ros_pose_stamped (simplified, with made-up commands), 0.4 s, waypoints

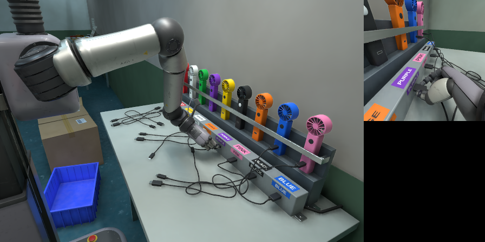R 533 -181 842, 72 -7 -69, -15 -99 -5, 4, tips 10 29 103, 13 53 105, 6 38 52, -9 36 47. Base. Camera 80 -724 1269, 45 78 -43, 87 -49 1
pose: {position: {x: 0.5327, y: -0.1814, z: 0.8422}, orientation: {x: 0.917, y: -0.077, z: 0.392, w: 0.007}}
gripper: {position: 0.0036}
thumb: {thumb_x: 0.0098, thumb_y: 0.0292, thumb_z: 0.1033}
index: {index_x: 0.0127, index_y: 0.0530, index_z: 0.1054}
middle: {middle_x: 0.0058, middle_y: 0.0378, middle_z: 0.0522}
ring: {ring_x: -0.0089, ring_y: 0.0365, ring_z: 0.0472}
base: {forward: 0.0000, left: 0.0000, turn_left: 0.000}

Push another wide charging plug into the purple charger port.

pose: {position: {x: 0.5307, y: -0.1814, z: 0.8428}, orientation: {x: 0.915, y: -0.082, z: 0.396, w: 0.007}}
gripper: {position: 0.0000}
thumb: {thumb_x: 0.0099, thumb_y: 0.0282, thumb_z: 0.1033}
index: {index_x: 0.0128, index_y: 0.0542, index_z: 0.1055}
middle: {middle_x: 0.0058, middle_y: 0.0378, middle_z: 0.0521}
ring: {ring_x: -0.0089, ring_y: 0.0356, ring_z: 0.0472}
base: {forward: 0.0002, left: 0.0006, turn_left: 0.000}
